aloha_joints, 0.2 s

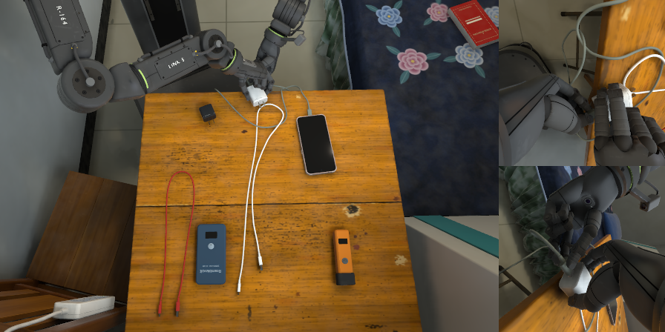R joints 63 13 -112 109 11 -53 32, 364 114 670, 45 -4 -89, 9 100 0, 35, tips 8 13 104, 18 60 105, 4 61 105, -9 36 47, -19 35 42. L joints -2 63 -51 123 50 -24 153, 324 118 668, 36 -93 -12, -4 -14 99, 1, tips 14 -31 104, 20 -46 105, 5 -43 104, -8 -36 47, -18 -35 42. Torso joints 611. Base. Camera 827 -133 1551, -30 15 -94, 44 90 0
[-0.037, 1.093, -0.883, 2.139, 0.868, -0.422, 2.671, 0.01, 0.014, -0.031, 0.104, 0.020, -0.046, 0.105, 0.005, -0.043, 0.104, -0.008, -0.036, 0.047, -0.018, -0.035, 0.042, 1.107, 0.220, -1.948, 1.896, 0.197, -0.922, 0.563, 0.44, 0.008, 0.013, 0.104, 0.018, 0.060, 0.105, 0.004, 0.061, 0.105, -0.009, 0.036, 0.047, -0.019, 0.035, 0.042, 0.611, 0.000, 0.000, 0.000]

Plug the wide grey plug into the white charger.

[-0.039, 1.073, -0.865, 2.135, 0.847, -0.439, 2.698, 0.00, 0.019, -0.072, 0.076, 0.015, -0.023, 0.093, 0.003, -0.025, 0.092, -0.009, -0.036, 0.047, -0.018, -0.035, 0.042, 1.099, 0.215, -1.951, 1.904, 0.194, -0.934, 0.567, 0.24, 0.020, 0.057, 0.086, 0.018, 0.040, 0.099, 0.005, 0.037, 0.093, -0.009, 0.036, 0.047, -0.018, 0.035, 0.042, 0.611, 0.000, 0.000, 0.000]
